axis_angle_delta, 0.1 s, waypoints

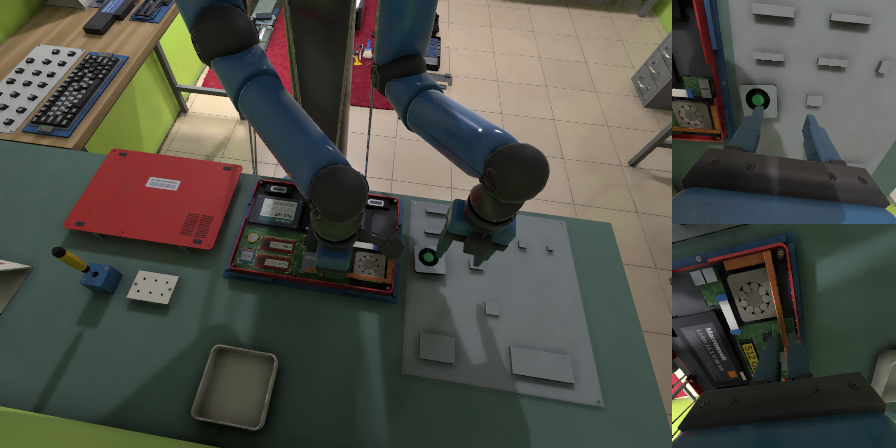R 428 215 45, 0 -1 -100, 99 15 0, 14. L 341 422 66, 0 1 -100, -5 100 1, 56. Base. Camera 681 286 633, -50 -14 -86, -30 95 2

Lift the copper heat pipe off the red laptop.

right position: 0.0 0.0 -1.0; rotation: 0.31 -0.74 -0.60 0.9
left position: -1.5 -4.9 0.1; rotation: -0.04 -0.02 -1.00 5.5; gripper: 2.3
base: 0.0 0.0 0.0
